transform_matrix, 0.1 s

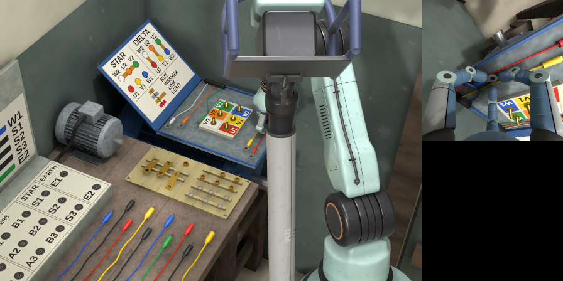R 506 -56 6, 9 -4 -99, 35 94 -1, 23, tips 0 -19 133, 17 9 132, -17 9 132. Base. Camera -847 685 1344, 68 -28 -67, -37 -93 2
matrix: -0.933 0.348 0.093 0.506 0.346 0.937 -0.042 -0.056 -0.102 -0.007 -0.995 0.006; gripper: 0.023; thumb: 0.000 -0.019 0.133; index: 0.017 0.009 0.132; middle: -0.017 0.009 0.132
base: 0.000 0.000 0.000

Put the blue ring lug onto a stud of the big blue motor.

matrix: -0.930 0.356 0.093 0.506 0.354 0.934 -0.043 -0.056 -0.102 -0.007 -0.995 0.002
